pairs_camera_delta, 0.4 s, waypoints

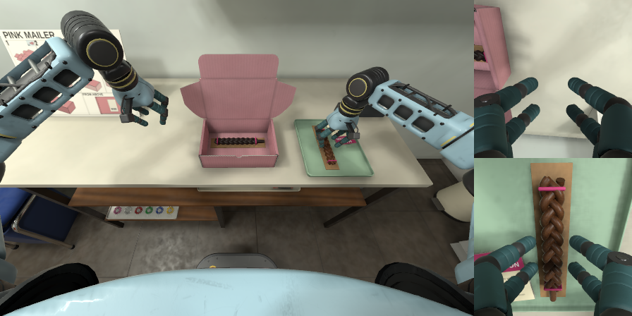R 325 -63 621, 0 56 83, -100 0 0, 38, tips 18 -27 131, 19 27 131, -19 27 131, -19 -27 131. L -240 -120 500, 0 34 94, -100 9 -3, 33, tips 19 25 131, 19 -25 131, -19 -24 131, -19 25 131. Base. Head 0 56. Camera 1281, 0 -55 -83

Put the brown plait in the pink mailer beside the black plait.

R: position x=+0 y=+6 z=+14 rotation rx=+0.4 ry=+0.1 rz=+0.0 grip=+1 thumb thumb_x=+0 thumb_y=+1 thumb_z=+0 index index_x=+0 index_y=+0 index_z=+0 middle middle_x=+0 middle_y=+0 middle_z=+0 ring ring_x=+0 ring_y=+0 ring_z=+0 | L: position x=+0 y=+0 z=-1 rotation rx=+0.0 ry=+0.1 rz=+0.0 grip=-1 thumb thumb_x=+0 thumb_y=+0 thumb_z=+0 index index_x=+0 index_y=+0 index_z=-1 middle middle_x=+0 middle_y=-1 middle_z=+0 ring ring_x=+0 ring_y=+0 ring_z=+0 | base forward=+0 left=+0 turn_left=+0.0
